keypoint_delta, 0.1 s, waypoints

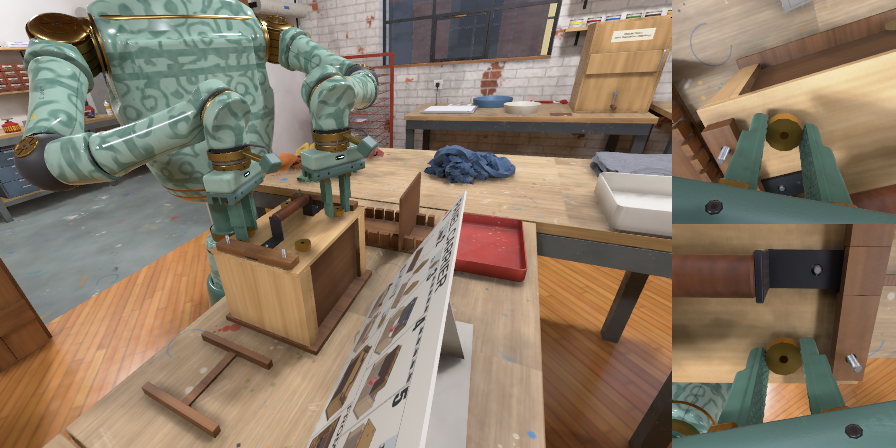R -186 268 524, 0 100 0, -24 0 -97, 27. L -16 262 579, 0 100 0, -85 0 -53, 27. Base. Camera 457, -3 46 89, 100 7 0

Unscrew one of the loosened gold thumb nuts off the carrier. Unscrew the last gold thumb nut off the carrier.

R500501499503500513497500488 L500505500510500507493500494 B500500499
